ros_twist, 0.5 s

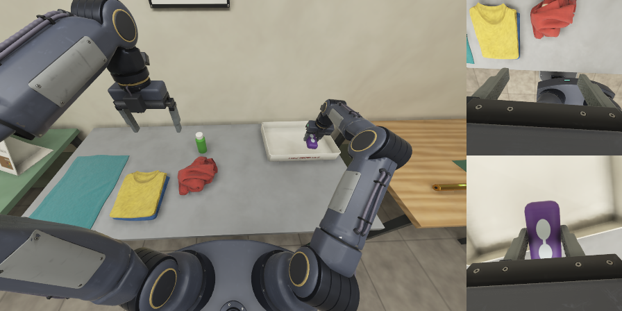R 651 -416 127, 20 -3 -98, -15 -99 0, 50. L 390 214 426, 0 0 -100, 0 -100 0, 110. Base. Head 0 50. Camera 50 0 709, 64 0 -77, 0 -100 0

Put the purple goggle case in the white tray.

right_twist: {linear: {x: 0.078, y: -0.075, z: -0.079}, angular: {x: 0.01, y: 0.00, z: 0.01}}
right_gripper: {position: 0.043}
left_twist: {linear: {x: 0.000, y: -0.001, z: 0.000}, angular: {x: 0.00, y: 0.00, z: 0.00}}
left_gripper: {position: 0.110}
cmd_vel: {linear: {x: 0.000, y: 0.000}, angular: {z: 0.000}}
head: {pan: 0.00, tilt: 0.00}
